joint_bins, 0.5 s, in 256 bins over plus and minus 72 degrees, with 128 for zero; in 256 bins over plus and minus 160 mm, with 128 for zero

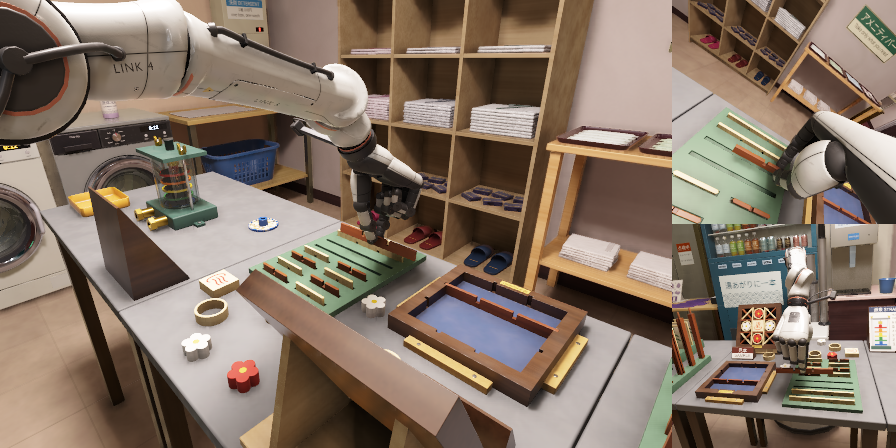R joints -11 30 74 -26 50 9, 792 126 83, -5 0 -100, 100 -8 -5, 0, tips 21 56 176, 23 78 178, 9 63 90, -14 59 81, -31 59 73. Torso joints 303. Base. Camera 237 -324 416, 64 65 -40, 71 -71 -2

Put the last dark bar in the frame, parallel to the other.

148 128 125 140 143 94 1 128 128 128 128 128 128 128 129 127 128 128 128 128 128 128 128 128 128 128
